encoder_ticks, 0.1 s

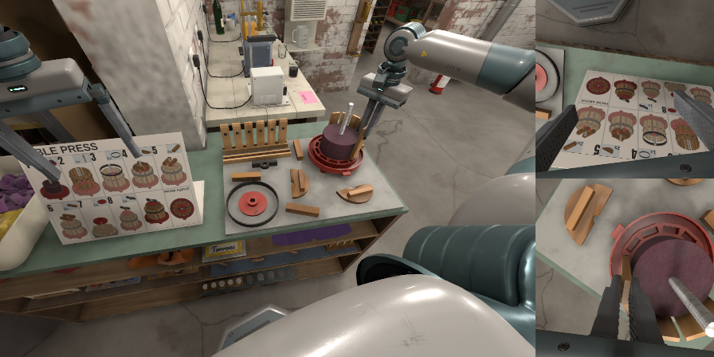R joints 119 82 -115 103 -85 93 -84, 484 -577 193, 0 0 -100, 97 24 0, 11. L joints 112 35 -88 111 -68 97 -103, 520 143 335, 0 0 -100, 0 100 0, 128. Torso joints 669. Base. Camera 124 -36 610, 58 -28 -76, -44 -90 0
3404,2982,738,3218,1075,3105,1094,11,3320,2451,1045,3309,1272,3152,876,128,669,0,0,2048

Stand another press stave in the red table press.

3407,2981,723,3219,1073,3091,1094,0,3319,2452,1045,3309,1271,3151,876,128,670,0,0,2048
